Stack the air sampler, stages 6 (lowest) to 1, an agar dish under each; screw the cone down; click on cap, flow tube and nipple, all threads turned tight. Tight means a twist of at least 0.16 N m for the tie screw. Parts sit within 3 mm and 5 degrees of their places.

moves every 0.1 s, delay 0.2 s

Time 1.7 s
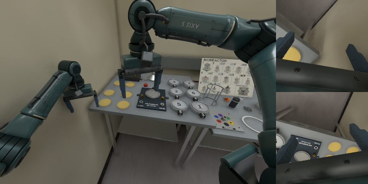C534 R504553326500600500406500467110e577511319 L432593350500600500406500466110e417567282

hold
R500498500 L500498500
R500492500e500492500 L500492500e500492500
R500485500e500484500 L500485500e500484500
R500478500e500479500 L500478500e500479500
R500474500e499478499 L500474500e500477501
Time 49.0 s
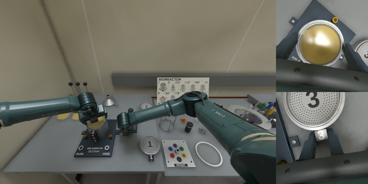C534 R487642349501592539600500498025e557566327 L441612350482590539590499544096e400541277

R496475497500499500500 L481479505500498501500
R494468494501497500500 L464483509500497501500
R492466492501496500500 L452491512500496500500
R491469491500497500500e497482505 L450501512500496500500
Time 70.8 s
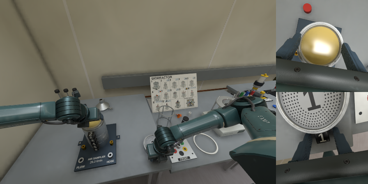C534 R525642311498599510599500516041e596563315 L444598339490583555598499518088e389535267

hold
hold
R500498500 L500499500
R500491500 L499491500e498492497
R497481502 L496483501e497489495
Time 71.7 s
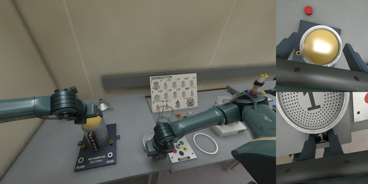C534 R523635312498600510599500516025e594560317 L440593339491583554598499518096e387532264

R459469519 L449496514495500499500
R458469519 L449499514495500500500
R458469519 L449505513495500500500
R459469519 L450512513495500499500
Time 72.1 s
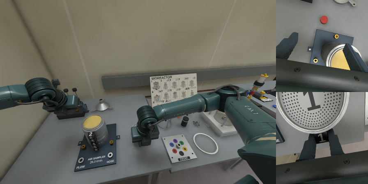C534 R506622319499600509599500517025e580556325 L419590345492588548598499518096e382531257

R459470518e463483509 L451519512495500499500
R459470518500499501500 L453523512495500500500
R461470518 L458525511496500500500
R464473516 L462524510496500500500
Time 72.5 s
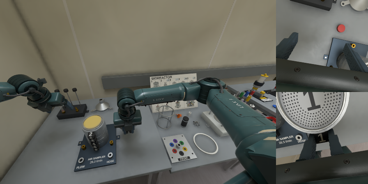C534 R488609328499600510599500517025e563551330 L397594350494591540598499518096e381536256

R473479512 L471519507497500500500
R482486508 L481513505
R492493504 L491507502499500501500
hold
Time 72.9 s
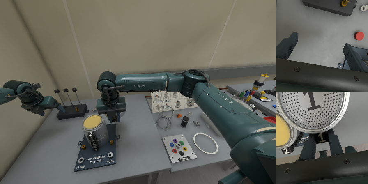C534 R473598335498600509598500518025e549545330 L381604354494594534598499518096e384542261

hold
hold
R493500496
R485501490
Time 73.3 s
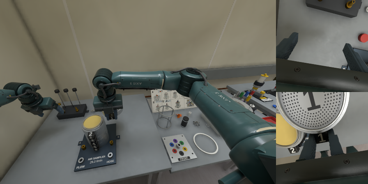C534 R471596336498600510598500518025e547544330 L379606355494594533598500518096e384543262

R475501482
R467501476
R463502473
R464503474501499500500
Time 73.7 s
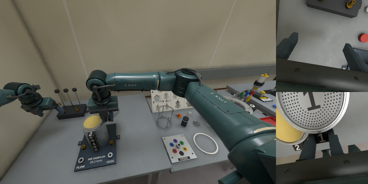C534 R465596332498600510598500518025e540544330 L379606355494594533598500518096e384543262

R473507481
R484511488
R493511495
R498508499
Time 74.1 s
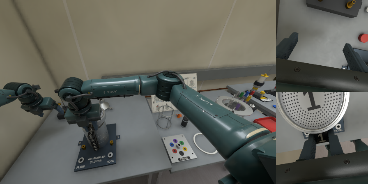C534 R451598322499599511598499519025e526545326 L379606355494594533598500518096e385543262

R500505500
R501503500
hold
hold
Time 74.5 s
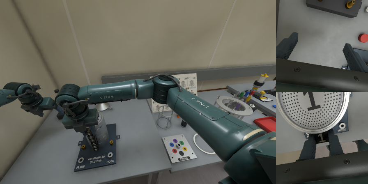C534 R449602320498599511598500518025e524547325 L379606355494594533598500518096e384543262

R501501500
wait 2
R501502500499501500517
hold
R500501500
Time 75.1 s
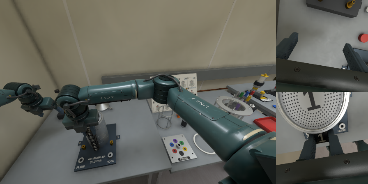C534 R449602320498599511598500519025e524547325 L379606355494594533598500518096e384543262

hold
R499498500 L501499500500501500460
R500493500 L503494501499503500460
R500487500 L507488502498506500463
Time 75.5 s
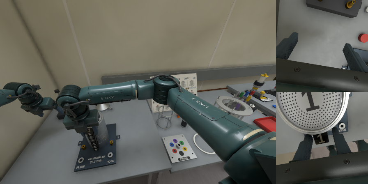C534 R449603320498599510598500518042e524547325 L379606355494594533598500518096e384543262

R500478500 L512479503497510501500
R500470500 L516472503496514501500
R501467499 L519468503495516501500
R500469500 L519467503494517501500
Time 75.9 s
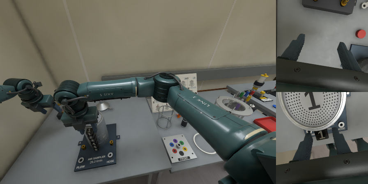C534 R449597320498599510598500518042e524545325 L382601355496595531600501509065e386541263

R500477500 L518468503495517501500
R500485500 L516471502495515501500
R500492500 L512478501496511501500
L509486502498507500500
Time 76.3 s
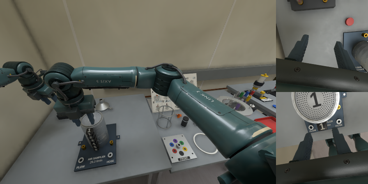C534 R449585320498599510598500518042e523538325 L390587356501597524599502484055e390535268

L504493501499503500500
hold
hold
hold
